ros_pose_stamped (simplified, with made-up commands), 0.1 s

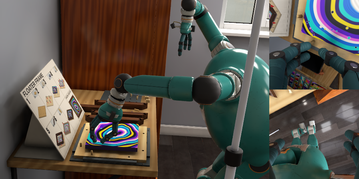R 281 -177 284, 0 0 -100, -17 -99 0, 113, tips 0 -65 145, 12 64 147, -12 65 146. L 498 499 85, 33 15 -93, -84 -39 -36, 14, tips 0 17 145, 12 -14 146, -12 -15 147. Base. Camera 123 1587 736, 21 -91 -36, -97 -24 5
right_pose: {position: {x: 0.2809, y: -0.1768, z: 0.2838}, orientation: {x: 0.996, y: -0.085, z: 0.002, w: 0.001}}
right_gripper: {position: 0.1126}
right_thumb: {thumb_x: 0.0000, thumb_y: -0.0651, thumb_z: 0.1453}
right_index: {index_x: 0.0115, index_y: 0.0644, index_z: 0.1468}
right_middle: {middle_x: -0.0115, middle_y: 0.0649, middle_z: 0.1463}
left_pose: {position: {x: 0.4983, y: 0.4995, z: 0.0850}, orientation: {x: -0.829, y: 0.528, z: -0.100, w: 0.156}}
left_gripper: {position: 0.0138}
left_thumb: {thumb_x: 0.0000, thumb_y: 0.0166, thumb_z: 0.1450}
left_index: {index_x: 0.0115, index_y: -0.0136, index_z: 0.1462}
left_middle: {middle_x: -0.0115, middle_y: -0.0149, middle_z: 0.1466}
base: {forward: 0.0000, left: 0.0000, turn_left: 0.000}

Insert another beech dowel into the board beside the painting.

right_pose: {position: {x: 0.2809, y: -0.1769, z: 0.2833}, orientation: {x: 0.996, y: -0.086, z: 0.001, w: 0.001}}
right_gripper: {position: 0.1124}
right_thumb: {thumb_x: 0.0000, thumb_y: -0.0653, thumb_z: 0.1453}
right_index: {index_x: 0.0115, index_y: 0.0639, index_z: 0.1465}
right_middle: {middle_x: -0.0115, middle_y: 0.0649, middle_z: 0.1462}
left_pose: {position: {x: 0.4978, y: 0.4444, z: 0.0998}, orientation: {x: -0.876, y: 0.451, z: -0.079, w: 0.151}}
left_gripper: {position: 0.0148}
left_thumb: {thumb_x: 0.0000, thumb_y: 0.0162, thumb_z: 0.1449}
left_index: {index_x: 0.0115, index_y: -0.0148, index_z: 0.1462}
left_middle: {middle_x: -0.0115, middle_y: -0.0145, middle_z: 0.1460}
base: {forward: -0.0001, left: 0.0001, turn_left: 0.000}
